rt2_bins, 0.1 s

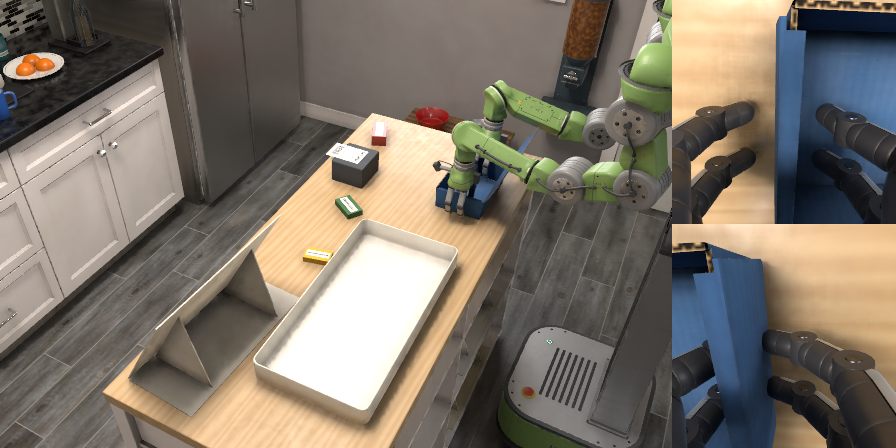R 488 -127 899, 1 10 -100, -2 -99 -10, 4, tips 18 -27 146, 18 -7 141, -18 -6 142, -18 -26 145. L 481 99 907, 0 -6 -100, 1 -100 6, 41, tips 18 29 146, 18 -28 147, -18 -28 147, -18 29 147. Base. Camera 20 1624 2133, 39 -66 -64, -87 -50 -1

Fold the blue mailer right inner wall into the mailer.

0 128 128 128 128 128 128 255 128 128 128 128 128 128 128 128 128 128 128 128 128 128 128 128 128 128 188 128 127 128 128 129 128 128 129 128 128 127 128 128 128 128
